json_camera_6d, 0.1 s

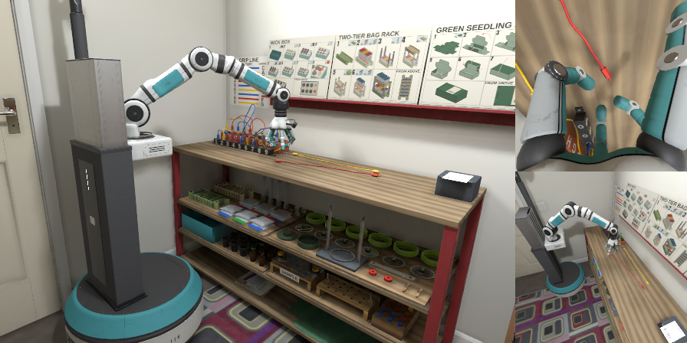R 110 -122 1626, 0 97 26, -96 -7 25, 40, tips 0 -28 133, 112 -37 129, 17 23 133, -16 23 132, -113 -37 129. Base. Camera 1173, 2 -96 -27
{"arm": {"position": [0.110, -0.122, 1.626], "rotation": [-0.263, 0.248, -0.932, -0.965, -0.072, 0.253], "gripper": 0.040, "thumb": [0.000, -0.028, 0.133], "index": [0.112, -0.037, 0.129], "middle": [0.017, 0.023, 0.133], "ring": [-0.016, 0.023, 0.132], "little": [-0.113, -0.037, 0.129]}, "base": [0.000, 0.000, 0.000]}

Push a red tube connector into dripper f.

{"arm": {"position": [0.126, -0.084, 1.628], "rotation": [-0.099, 0.264, -0.959, -0.995, -0.043, 0.091], "gripper": 0.040, "thumb": [0.000, -0.028, 0.133], "index": [0.112, -0.036, 0.130], "middle": [0.017, 0.023, 0.133], "ring": [-0.016, 0.023, 0.133], "little": [-0.113, -0.037, 0.129]}, "base": [0.000, 0.000, 0.000]}
